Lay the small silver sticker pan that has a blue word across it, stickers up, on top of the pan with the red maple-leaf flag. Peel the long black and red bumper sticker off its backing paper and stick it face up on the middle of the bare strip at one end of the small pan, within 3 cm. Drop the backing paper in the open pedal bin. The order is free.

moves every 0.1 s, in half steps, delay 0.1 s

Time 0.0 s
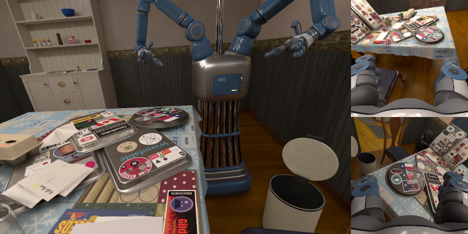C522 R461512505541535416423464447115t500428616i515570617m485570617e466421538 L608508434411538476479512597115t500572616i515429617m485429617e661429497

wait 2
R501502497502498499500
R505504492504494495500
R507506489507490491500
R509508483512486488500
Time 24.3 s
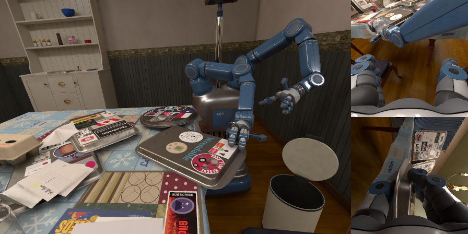C522 R544577370454506411499400494000t500487612i518506615m485514618e587536483 L608566434411538476479512597115t500572616i515429617m485429617e661486497

Rt500482503i497525502m499517499
Rt500479503i497523501m499522499
Rt500485502i499518501m500515500
Rt500492501i500511502
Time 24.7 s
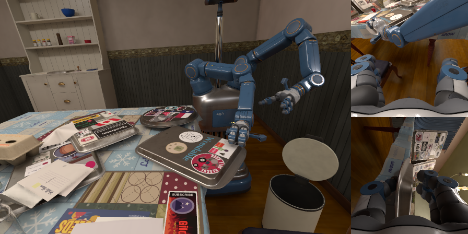C522 R544578370454506411498400494026t500474614i516522616m485524617e587536483 L608566434411538476479512597115t500572616i515429617m485429617e661486497

Ri500506501
Rt500498500
Rt500499500i500501500
hold
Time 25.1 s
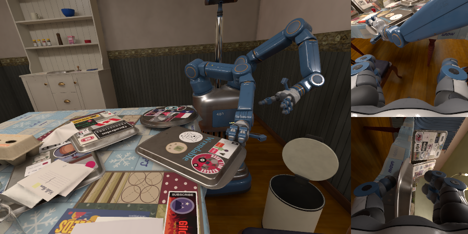C522 R544577370454506411498400494050t500463616i515536617m485536617e587536483 L608566434411538476479512597115t500572616i515429617m485429617e661486497

hold
R496502505499504498500
R493504511497510499500
R487502517496516500500
R483500522495522503500
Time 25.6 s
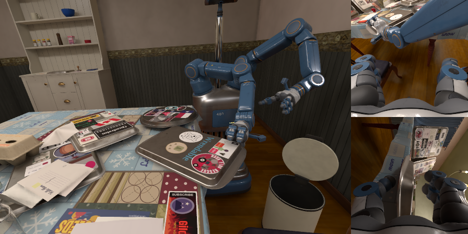C522 R543578372450505414498400496050t500463616i515536617m485536617e587536483 L608566434411538476479512597115t500572616i515429617m485429617e661486497

R478498525493526504500
R474498527493526504500
R466498525494524506500
R458498523494522506500
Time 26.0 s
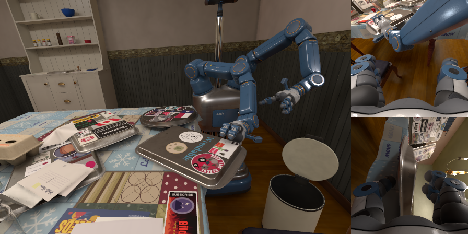C522 R538578377434499425501400501050t500463616i515536617m485536617e585534481 L608566434411538476479512597115t500572616i515429617m485429617e661486497

R457498518495518503500
R469496514497512502500e494506494
R482498509e500506500
hold
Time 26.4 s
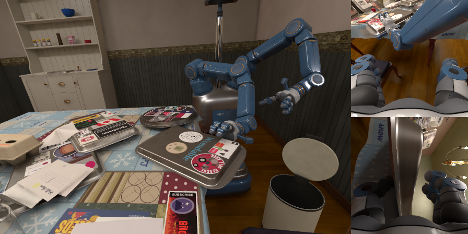C522 R530578381426495433504400503050t500463616i515536617m485536617e583535479 L608566434411538476479512597115t500572616i515429617m485429617e661486497

hold
R500500500
Rt500501500i500499500
Rt500505500i500495500m500496500
hold
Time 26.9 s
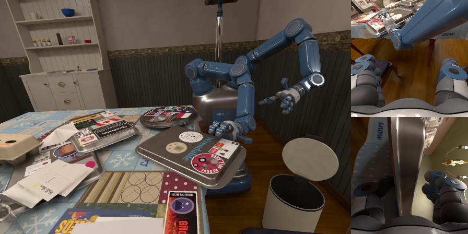C522 R530578381426495433504400503050t500463616i515536617m485536617e583535479 L608566434411538476479512597115t500572616i515429617m485429617e661486497

Rt500505500i500495500
Rt500505500i500495500m500496500
Rt500505500i500495500m500496501
Rt500505500i500495500
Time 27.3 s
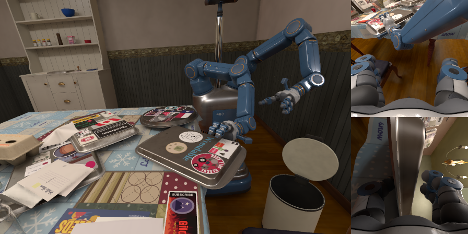C522 R530578381426495433504400503039t500469616i515530617m485532617e583535479 L608566434411538476479512597115t500572616i515429617m485429617e661486497

Rt500505500i500495500m500496500
Rt500505500i500495500m500495500
Rt500505500i500495500m500494500
Rt500505500i500495500
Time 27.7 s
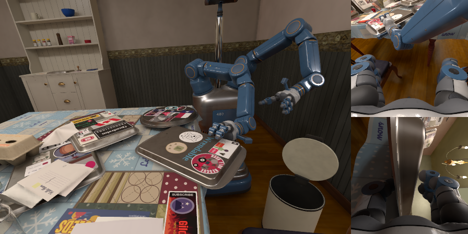C522 R530578381426495433504400503028t500475616i515525617m485527618e583535479 L608566434411538476479512597115t500572616i515429617m485429617e661486497

Rt500505500i500495500m500494500
Rt500505500i500495500m500494500
Rt500505500i500495500m500494500
Rt500505500i500494500m500494500
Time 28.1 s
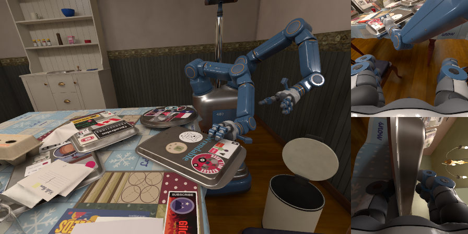C522 R530578381426495433504400503017t500480616i515519618m485521618e583535479 L608566434411538476479512597115t500572616i515429617m485429617e661486497

Rt500505500i500494500m500494500
Rt500505500i500493502m500494499
Rt500506500i500493502m500492502
Rt500506500i500495501m500493502
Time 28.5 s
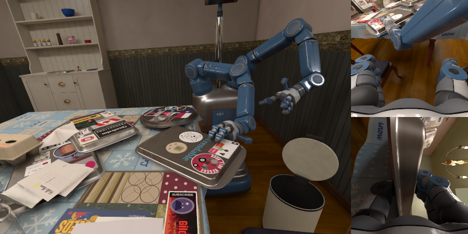C522 R530578381426495433504400503007t500486616i515515620m485515618e583535479 L608566434411538476479512597115t500572616i515429617m485429617e661486497

Rt500505499i500499496m500492500
Rt500501499i500496498m500495498
Rt500505496i500492496m500493495
Rt500511491i500486494m500488491
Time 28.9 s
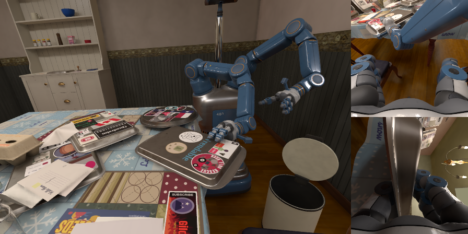C522 R530577381426495433504400503000t500490616i515513620m485512621e583535479 L608565434411538476479512597115t500572616i515429617m485429617e661486497

Rt500515487i500482490m500483488
Rt500514489m500484490
hold
hold
R509500495500496500500
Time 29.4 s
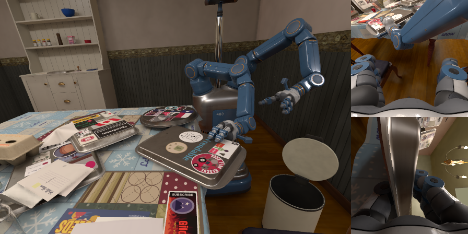C522 R530577381426495433504400504000t500491614i515510620m485510619e583535479 L608566434411538476479512597115t500572616i515429617m485429617e661486497

R516498488498490501500
R526496482499484503500
R531492477498480504500
R528482476496480505500
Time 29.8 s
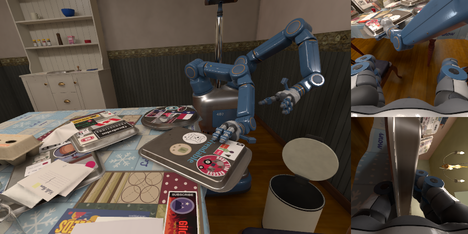C522 R534577378433493426505400505000t500491614i515510620m485510619e584536480 L608566434411538476479512597115t500572616i515429617m485429617e661486497

R526472477497482507500m500487491
R520458479495484510500
R514450480492488514500e505510504
R508448479492490514500
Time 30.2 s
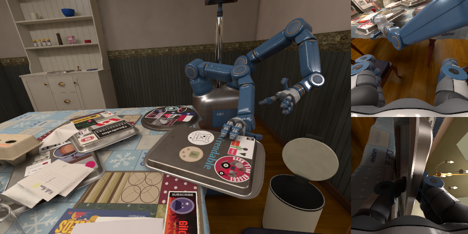C522 R539570373443486419511401510000t500492614i515510620m485510619e585538481 L608566434411538476479512597115t500572616i515429617m485429617e661486497

R504448476493488511500
R494450471497482507500i500483489e491490489
R487454466498478504500e485486486
R481456465498478504500
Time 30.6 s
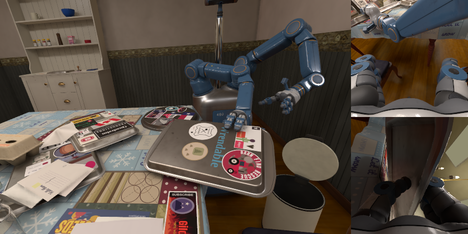C522 R539559366454480414515402515000t500492614i515511620m485510618e585538481 L608566434411538476479512597115t500572616i515429617m485429617e661486497

R481456465498478501500i501481489m500487493
R481458465498478501500
R481456465497478502500
R484466473498482501500
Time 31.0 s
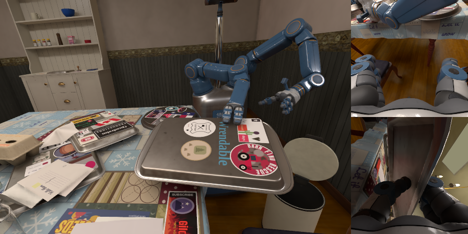C522 R535550358469478407513403518000t500492614i515511620m485509619e580536477 L608566434411538476479512597115t500572616i515429617m485429617e661486497

R491476482499486503500
R498486492
Rt500513490i501481487m501489492
hold
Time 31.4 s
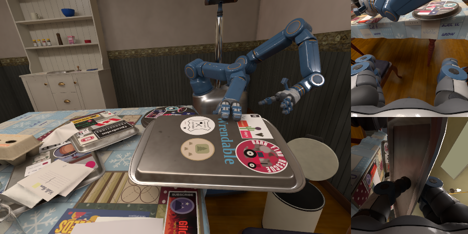C522 R533546354477478405512403519000t500491614i515510620m485509619e575533473 L608566434411538476479512597115t500572616i515429617m485429617e661486497

R501498502497500502500
hold
hold
hold
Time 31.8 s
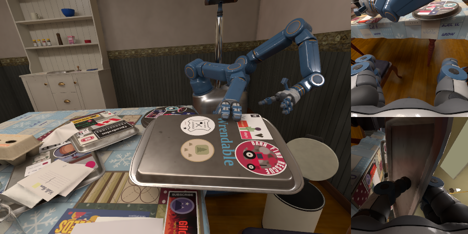C522 R533546354477478405512403520000t500492614i515510620m485510618e575534473 L608566433411538476479512597115t500572616i515429617m485429617e661486497

hold
R499496503
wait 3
R497494495500494500500t500512491i501480487m501489493
R495492487503488498500
R490490480507482496500
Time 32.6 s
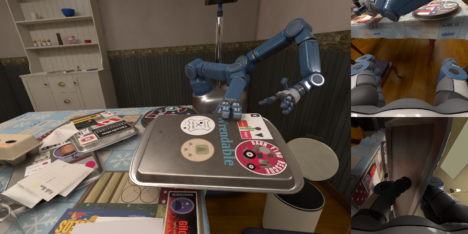C522 R532546354479478405512403520000t500492614i515510620m485510618e574533473 L608566434411538476479512597115t500572616i515429617m485429617e661486497

R488488477509478495500
R487486475509478495500
R488486472507476496500
R488488472509476495500
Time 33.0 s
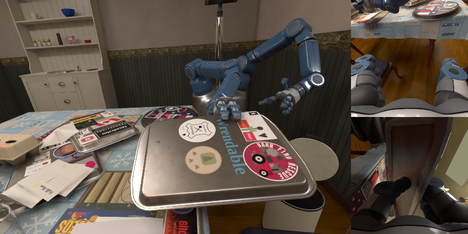C522 R530544349492485401504401515000t500492614i515510620m485510618e566528469 L608566434411538476479512597115t500572616i515429617m485429617e661486497

R488488472509476495500i501479486
R488486472509476495500
R487486475509476495500
R487486475508476493500
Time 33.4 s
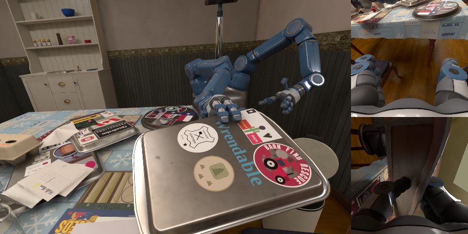C522 R528541342510492401498400507000t500492614i515510620m485510619e553524464 L608566434411538476479512597115t500572616i515429617m485429617e661486497

R489492474506478494500
R492510479505484497500
R493528485503490498500
R498532489
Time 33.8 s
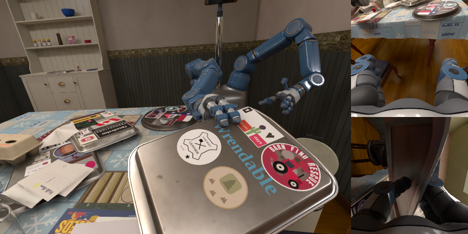C522 R525540337524497403493400501000t500492614i515510620m485510619e537527461 L608566434411538476479512597115t500572616i515429617m485429617e661486497

R499524494
R500516500
R501510502t499512492i501478485m500489494
R500510500
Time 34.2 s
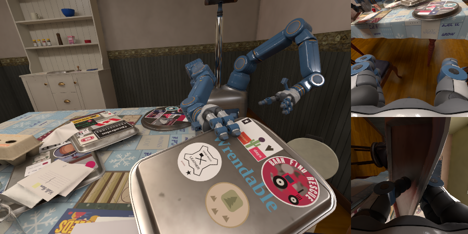C522 R525547335527498404492400499000t500492614i515510620m485510619e531533460 L608566433411538476479512597115t500572616i515429617m485429617e661486497

R498512501
R499510503
R501506502
hold
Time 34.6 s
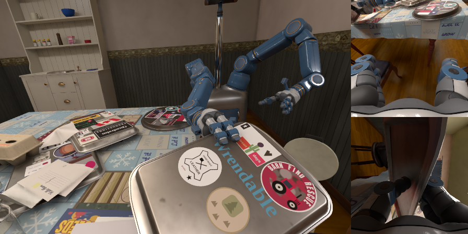C522 R524550335527498404492400500000t500491614i515510620m485510619e530535460 L608566433411538476479512597115t500572616i515429617m485429617e661486497

hold
hold
R500498507
R501500513
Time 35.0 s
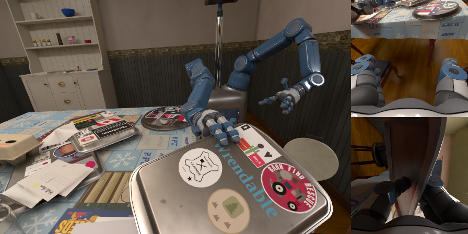C522 R525551335527498404492400500000t500491614i515510620m485510619e530535460 L608566433411538476479512597115t500572616i515429617m485429617e661486497

R502500520
R501500525e544484504
R502498527
R502496527
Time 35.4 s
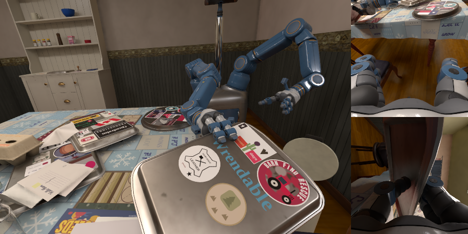C522 R525552339527498404492400500000t500491614i515509620m485510619e538532460 L608566433411538476479512597115t500572616i515429617m485429617e661486497

R501496525
R501498525
R502498527
R502496527
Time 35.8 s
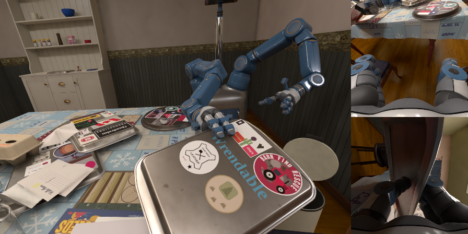C522 R525552345527498404492400500000t500491614i515509620m485510619e545528462 L608566433411538476479512597115t500572616i515429617m485429617e661486497

R501496525
R501498525
R500498528
R502496527
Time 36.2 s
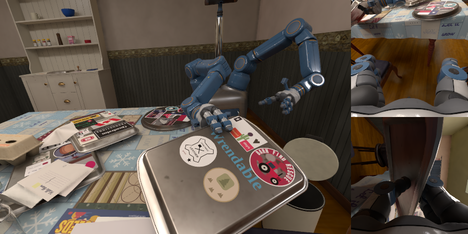C522 R525552350527498404492400500000t500491614i515509620m485510619e550524463 L608566433411538476479512597115t500572616i515429617m485429617e661486497

R501496521
R500498512t499511492i501478484m501489493
R501498506
hold
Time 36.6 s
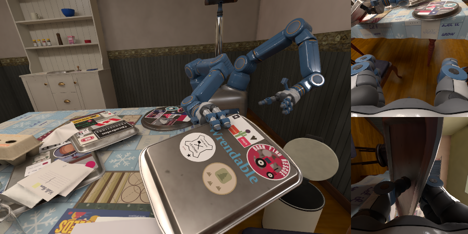C522 R526551355527498404492400500000t500491614i515509620m485510619e553522464 L608566434411538476479512597115t500572616i515429617m485429617e661486497

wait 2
R498498501499500498500
R499498503500500496500
R499498503499500494500
R499500503500500493500
